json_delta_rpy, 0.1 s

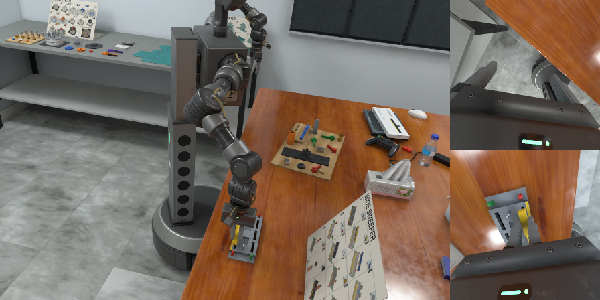R -34 -767 52, 0 0 -100, -90 43 0, 13. L 401 477 192, 0 0 -100, 0 -100 0, 110. Base. Camera -354 -1650 975, 23 82 -53, 97 -23 7

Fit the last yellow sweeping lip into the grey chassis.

{"right": {"position": {"x": -0.2, "y": 0.0, "z": -2.1}, "grip": 0.00}}
